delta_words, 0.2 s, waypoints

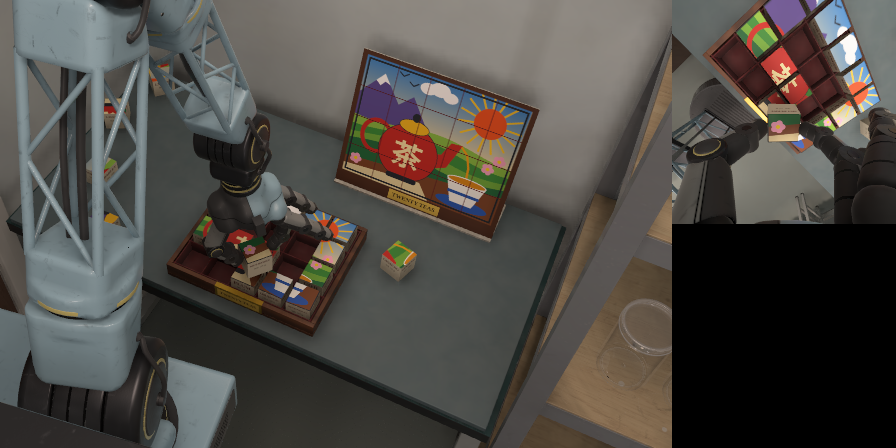R -67 1104 789, 9 99 5, 90 -10 43, 41, tips 0 -34 176, 30 113 166, 0 30 178, -30 114 166. Base. Camera 1242, 5 79 61, 100 -6 0

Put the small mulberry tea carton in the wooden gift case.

R left 32 down 1 away 13 cw 13 close 15t500502500i500500500m500497500r500500500 B500500500
